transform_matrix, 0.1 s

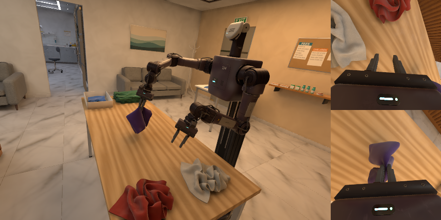R 625 -137 1021, 29 3 -96, 77 -61 21, 8. L 495 237 961, 42 0 -91, 79 -49 37, 40. Base. Camera 829 886 1423, -33 -87 -36, -94 31 11
right matrix: 0.575 0.766 0.287 0.625 0.794 -0.607 0.032 -0.137 0.199 0.210 -0.957 1.021; gripper: 0.008
left matrix: 0.449 0.789 0.420 0.495 0.869 -0.494 -0.001 0.237 0.207 0.366 -0.907 0.961; gripper: 0.040
base: 0.000 0.000 0.000

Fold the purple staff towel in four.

right matrix: 0.520 0.796 0.310 0.632 0.828 -0.559 0.048 -0.129 0.212 0.232 -0.949 1.021; gripper: 0.005
left matrix: 0.449 0.789 0.420 0.495 0.870 -0.494 -0.002 0.237 0.206 0.366 -0.908 0.961
